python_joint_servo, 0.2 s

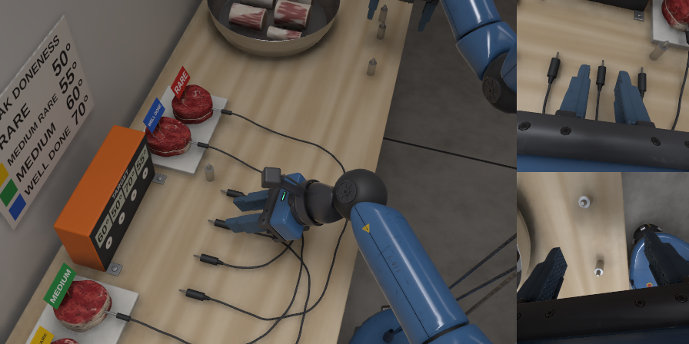R joints 46 8 107 1 -109 -144, 371 -512 102, 9 -7 -99, -99 -15 -8, 94. L joints -44 -7 100 -45 -62 -118, 479 20 55, 80 9 -60, 12 -99 0, 32. Torso joints 791. Base. Camera 259 463 848, 23 -54 -81, -92 -40 1
right.servo_j([0.805, 0.143, 1.871, 0.019, -1.904, -2.515])
right.gripper.move(0.094)
left.servo_j([-0.774, -0.127, 1.748, -0.786, -1.078, -2.062])
left.gripper.move(0.032)
torso.move(0.791)
base.move(0.000, 0.000, 0.000)

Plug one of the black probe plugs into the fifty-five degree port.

right.servo_j([0.805, 0.144, 1.869, 0.018, -1.903, -2.514])
left.servo_j([-0.756, -0.109, 1.704, -0.789, -1.047, -2.055])
